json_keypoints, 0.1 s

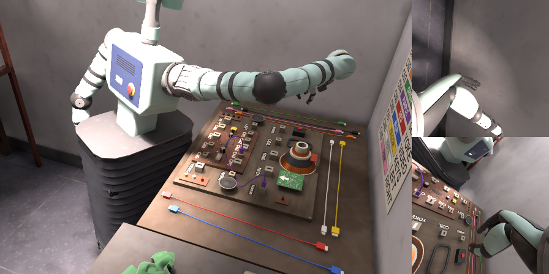R 420 -450 1045, 15 6 -99, -3 100 5, 14, tips 12 20 104, 13 59 105, 6 36 62. L 53 303 590, 94 1 35, -27 -61 74, 81, tips 13 10 103, 18 -89 104, 3 -90 105. Base. Camera -553 -1070 1613, 53 63 -56, 78 -62 4
{"right": {"points": [402.5, -456.8, 1164.0, 420.9, -467.3, 1044.6, 419.9, -432.8, 1046.4], "thumb": [12.5, 20.3, 104.1], "index": [12.6, 58.8, 104.7], "middle": [5.7, 36.0, 62.2]}, "left": {"points": [-59.7, 301.4, 548.3, 39.3, 271.8, 627.3, 66.4, 333.3, 552.5], "thumb": [12.7, 10.4, 103.3], "index": [17.8, -89.1, 104.2], "middle": [3.4, -89.6, 105.2]}, "base": [0.0, 0.0, 0.000]}

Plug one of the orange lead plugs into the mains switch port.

{"right": {"points": [443.7, -464.0, 1154.3, 473.1, -481.0, 1037.9, 478.6, -446.5, 1039.5], "thumb": [12.8, 20.3, 104.1], "index": [12.6, 58.4, 104.7], "middle": [5.7, 36.2, 61.6]}, "left": {"points": [-59.8, 301.4, 548.0, 39.2, 272.0, 627.2, 66.3, 333.4, 552.3], "thumb": [12.7, 10.2, 103.3], "index": [17.8, -89.0, 104.3], "middle": [3.4, -89.4, 105.3]}, "base": [-0.1, 0.0, 0.000]}
